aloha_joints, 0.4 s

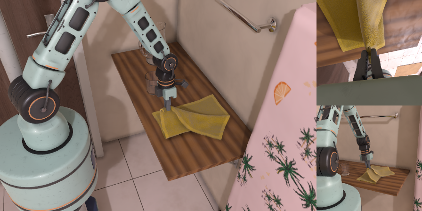R joints -20 36 -14 118 -1 28 6, 499 28 91, 1 -16 -99, 5 -99 16, 7. Torso joints 111. Camera 150 -802 939, 26 69 -67, 94 -35 0
[-0.342, 0.627, -0.251, 2.056, -0.022, 0.489, 0.103, 0.09, 0.111]

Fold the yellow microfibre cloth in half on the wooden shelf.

[-0.528, 0.784, -0.297, 2.012, -0.028, 0.423, 0.277, 0.10, 0.111]
